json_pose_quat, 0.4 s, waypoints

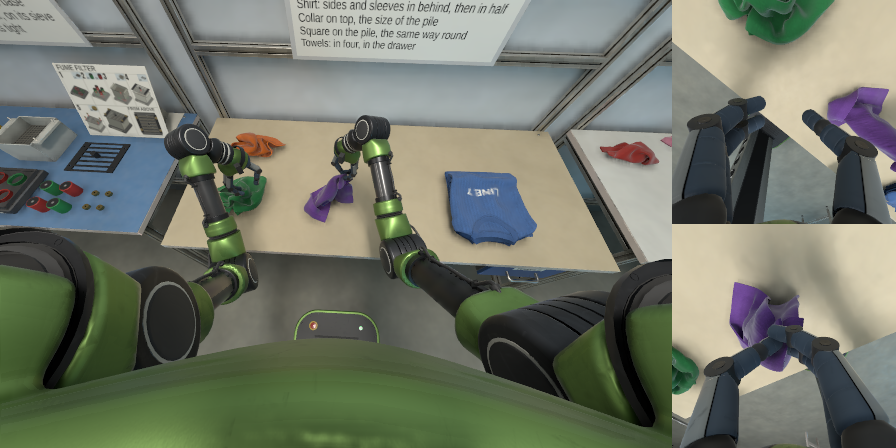R 632 -4 996, 0 0 -100, -44 -90 0, 0, tips 0 -10 141, 12 -8 142, -12 5 146. L 537 323 1033, 0 0 -100, 64 -77 0, 41, tips 0 29 146, 12 -28 146, -12 -29 146. Base. Head 3 63. Camera 98 5 1645, 45 2 -89, 5 -100 0
{"right": {"position": [0.632, -0.004, 0.996], "rotation": [0.000, 0.975, -0.224, 0.000], "gripper": 0.000, "thumb": [0.000, -0.010, 0.141], "index": [0.012, -0.008, 0.142], "middle": [-0.012, 0.005, 0.146]}, "left": {"position": [0.537, 0.323, 1.033], "rotation": [0.000, 0.940, 0.340, -0.002], "gripper": 0.041, "thumb": [0.000, 0.029, 0.146], "index": [0.012, -0.028, 0.146], "middle": [-0.012, -0.029, 0.146]}, "base": [0.000, 0.000, 0.000], "head": [0.051, 1.099]}

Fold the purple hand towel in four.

{"right": {"position": [0.631, -0.058, 0.940], "rotation": [0.000, 0.971, -0.241, -0.001], "thumb": [0.000, 0.012, 0.128], "index": [0.012, -0.023, 0.131], "middle": [-0.012, -0.020, 0.131]}}
